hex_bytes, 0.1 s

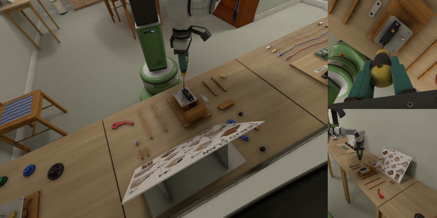R 24 410 523, 0 100 1, -30 1 -95, 31. Base. Camera 648, -13 81 57, 99 15 0

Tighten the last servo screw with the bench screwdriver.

7FE8128007FC806AE6C4F800800800
